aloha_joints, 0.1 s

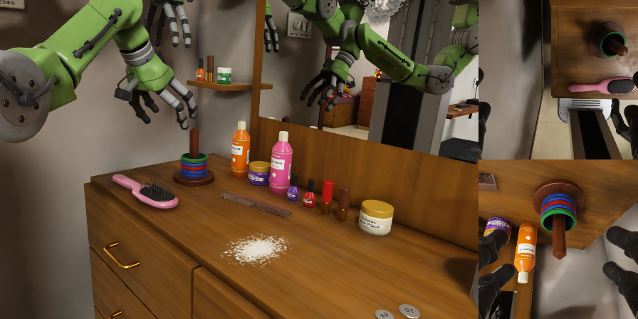R joints -36 -16 42 95 138 105 71, 488 54 181, 53 20 -83, -35 94 0, 86, tips 18 -51 146, 18 51 147, -18 51 146, -18 -51 147. L joints 4 27 81 6 114 154 -160, 595 236 342, -2 0 -100, 0 -100 0, 126, tips 18 74 147, 18 -74 147, -18 -74 147, -18 74 147. Torso joints 739. Camera 68 -629 324, 66 70 -29, 74 -67 5
[0.073, 0.472, 1.416, 0.105, 1.994, 2.693, -2.790, 1.00, 0.018, 0.074, 0.147, 0.018, -0.074, 0.147, -0.018, -0.074, 0.147, -0.018, 0.074, 0.147, -0.636, -0.285, 0.725, 1.657, 2.406, 1.832, 1.236, 0.68, 0.018, -0.051, 0.146, 0.018, 0.051, 0.147, -0.018, 0.051, 0.146, -0.018, -0.051, 0.147, 0.739]

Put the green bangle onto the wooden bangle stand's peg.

[0.075, 0.447, 1.433, 0.129, 2.002, 2.688, -2.784, 1.00, 0.018, 0.074, 0.147, 0.018, -0.074, 0.147, -0.018, -0.074, 0.147, -0.018, 0.074, 0.147, -0.638, -0.294, 0.734, 1.663, 2.396, 1.850, 1.228, 0.68, 0.018, -0.051, 0.146, 0.018, 0.051, 0.147, -0.018, 0.051, 0.146, -0.018, -0.051, 0.146, 0.739]
